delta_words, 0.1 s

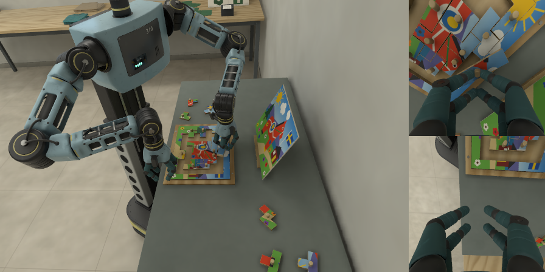R -195 685 589, 0 100 0, 100 0 0, 24, tips 18 -20 131, 19 20 131, -19 19 131, -19 -19 131. L 31 786 811, 0 100 1, 78 0 62, 6, tips 19 12 130, 19 -10 130, -19 -5 128, -19 7 128. Base. Camera 855, -5 67 74, 100 8 0

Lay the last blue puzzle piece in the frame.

R right 0 open 1t500500500i500500500m500500499r500500500 L left 16 down 13 near 34 ccw 12 close 6t500491496i500516492m500510494r500490494 B500500500
